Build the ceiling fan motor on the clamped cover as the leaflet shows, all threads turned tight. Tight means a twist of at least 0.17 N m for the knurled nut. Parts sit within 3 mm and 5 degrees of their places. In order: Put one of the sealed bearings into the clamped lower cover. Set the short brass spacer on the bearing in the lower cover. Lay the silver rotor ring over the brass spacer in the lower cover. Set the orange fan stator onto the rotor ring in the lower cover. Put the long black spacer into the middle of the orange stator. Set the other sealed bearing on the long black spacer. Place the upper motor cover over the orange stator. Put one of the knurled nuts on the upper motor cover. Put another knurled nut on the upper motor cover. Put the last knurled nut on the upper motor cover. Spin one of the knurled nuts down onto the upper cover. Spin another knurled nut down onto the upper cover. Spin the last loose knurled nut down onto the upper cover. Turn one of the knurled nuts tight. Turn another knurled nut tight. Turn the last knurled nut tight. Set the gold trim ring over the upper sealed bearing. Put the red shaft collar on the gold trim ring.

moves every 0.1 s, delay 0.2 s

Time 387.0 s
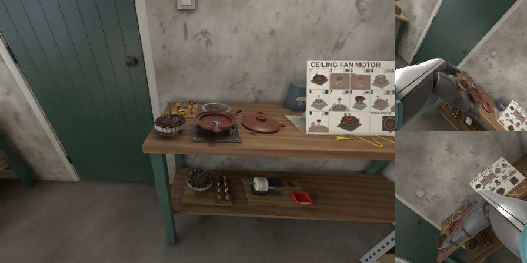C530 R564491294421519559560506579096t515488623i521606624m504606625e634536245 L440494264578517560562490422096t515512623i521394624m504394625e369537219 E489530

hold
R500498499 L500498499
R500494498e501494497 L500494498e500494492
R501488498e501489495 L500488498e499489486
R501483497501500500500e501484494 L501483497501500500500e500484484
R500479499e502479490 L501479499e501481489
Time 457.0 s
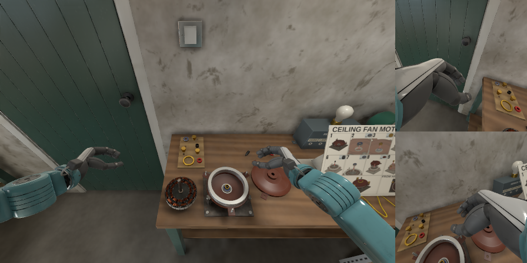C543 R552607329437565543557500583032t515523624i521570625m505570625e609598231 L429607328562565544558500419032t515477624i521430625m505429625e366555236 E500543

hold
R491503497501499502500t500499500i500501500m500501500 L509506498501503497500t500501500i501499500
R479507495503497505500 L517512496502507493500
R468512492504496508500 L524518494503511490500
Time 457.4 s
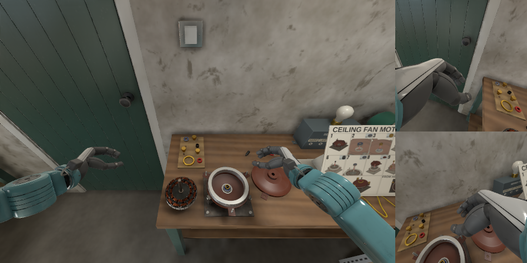C543 R551608329436564543556500583032t515523624i521570625m505571625e608599230 L430608328563564544557500418032t515477624i521430625m505429625e366556236 E500543

R461514490505495510500 L528520494504512489500i500499500
R456516488506494512500 L531522493504513488500
R455516488506494512500 L531522493504513488500e514541491
R455517488506494512500 L530522492503513488500e519546487
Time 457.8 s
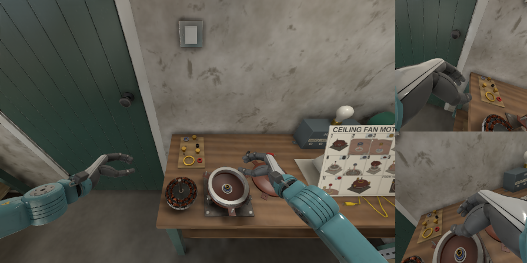C543 R535613325425551542550501587034t515522624i521571625m505571625e598606224 L442616325579551535542497409033t515478624i521429625m505429625e369566236 E500543

R454517488506494512500 L529521492503512489500e523546487
R454517487506494512500 L530521493504512488500
R454517488506494511500 L530521494504512488500
R455517488506494511500 L531521494504513488500
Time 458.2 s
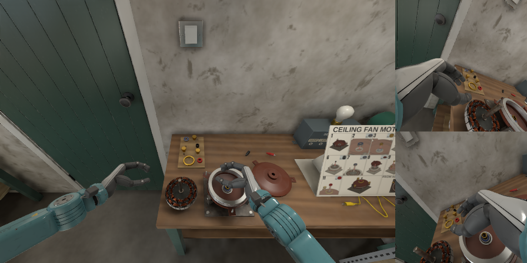C543 R515619319414534539542502591034t515522624i521571625m505571625e585612217 L455624321591534521524496403034t515478624i521429625m505429625e378585232 E500543

R457516489505495511500 L531521494504513489500e532533503
R465513491504496509500 L527519495503511490500e531528504
R474509493503496507500 L522516495502509492500
R486505497502497504500 L513508498502505495500
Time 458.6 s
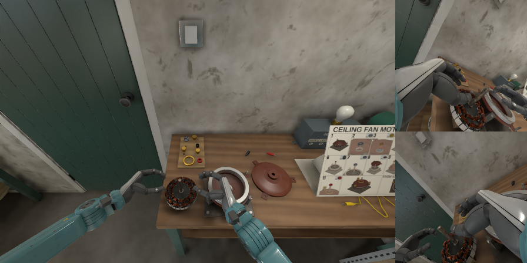C543 R499625315408519535536501593034t515522624i521571625m505571625e574614215 L467632318598520507508498400034t515478624i521429625m505429625e388596232 E500543

hold
R500500500 L500500500
hold
hold
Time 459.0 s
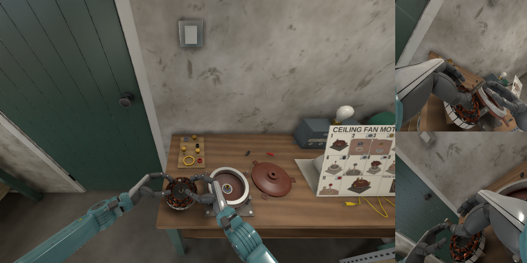C543 R494626314406514532533500594034t515522624i521571625m505571625e570615215 L471635318599514501501500400034t515478624i521429625m505429625e395602234 E500543

hold
hold
R502500501 L501500500
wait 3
R493501502 L507500500
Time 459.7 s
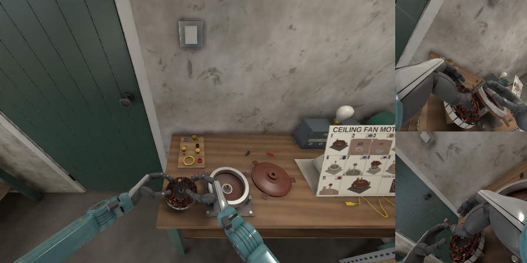C543 R494626314406514532533500594034t515522624i521571625m505571625e571615216 L472635317599514501501500400034t515478624i521429625m505429625e395602234 E500543

R487502504500501500500 L513501500
R484502505 L516502500
R484502505 L515503500
R485502506 L515503500
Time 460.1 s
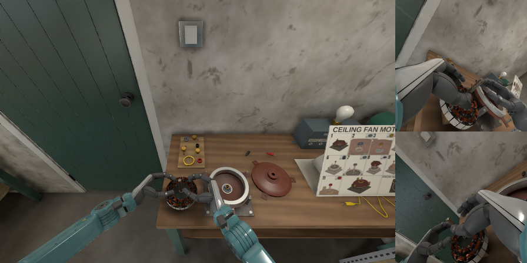C543 R490627315407514533534500594034t515522624i521571625m505571625e566615216 L476635318599514501501500400034t515478624i521429625m505429625e397603235 E500543

R486502505 L514502500
R491501503 L509501500
hold
hold
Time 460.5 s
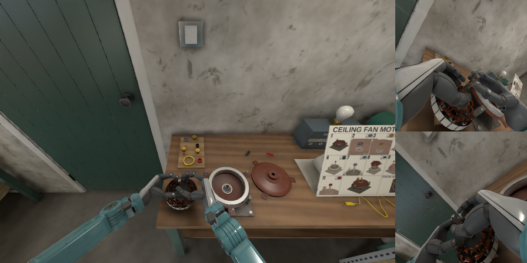C543 R485628317407514533534500594034t515522624i521571625m505571625e560616218 L481636318599514501501500400034t515478624i521429625m505429625e400605236 E500543

hold
Rt500505500i500496500m500495500 Lt500495500i500505500m500505500
hold
Rt500505500i500496500m500495500 Li500505500
Rt500504500i500496500m500495500 Lt500496500i500506500m500505500
Rt500504500i500496500m500495500 Lt500496500i500505500
